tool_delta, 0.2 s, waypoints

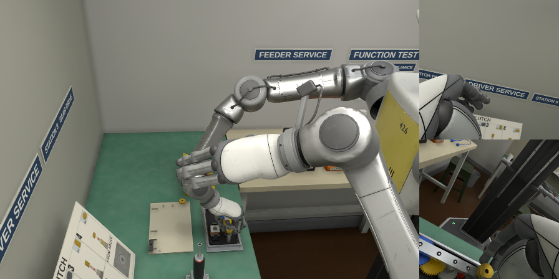R 101 902 799, 3 100 0, 100 -3 -4, 17, tips 16 34 134, 26 66 135, 7 67 135, -11 43 69. L 25 382 496, -32 67 67, 91 3 41, 104, tips 9 10 133, 25 -112 135, 7 -113 135, -11 -113 131. Camera 1776, 2 56 83, 100 -4 0

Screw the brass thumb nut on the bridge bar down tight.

R501500500500500504485t501509498i499495499m500494498r500500497 L500500500500500500500
